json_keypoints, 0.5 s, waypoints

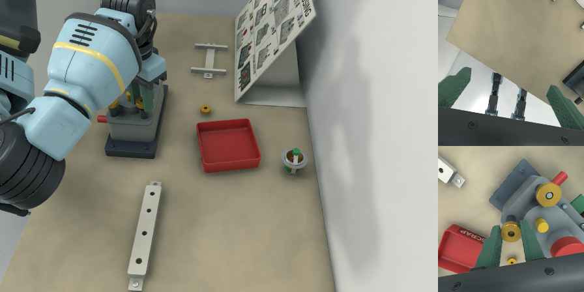R 408 -341 132, 0 0 -100, -55 84 0, 27. L 472 82 233, 0 0 -100, 0 -100 0, 110. Base. Camera 338 -941 661, 26 61 -75, 94 -33 5
{"right": {"points": [407.5, -341.3, 251.7, 420.6, -360.5, 131.7, 395.2, -321.4, 131.7]}, "left": {"points": [471.7, 82.2, 353.3, 471.8, 17.1, 233.4, 471.8, 147.1, 233.3]}, "base": [0.0, 0.0, 0.000]}

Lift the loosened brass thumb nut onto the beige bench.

{"right": {"points": [406.1, -342.3, 253.4, 389.5, -368.3, 133.4, 424.3, -317.4, 133.4]}, "left": {"points": [471.1, 82.0, 353.5, 471.2, 16.8, 233.6, 471.2, 146.8, 233.5]}, "base": [0.7, 0.3, 0.000]}
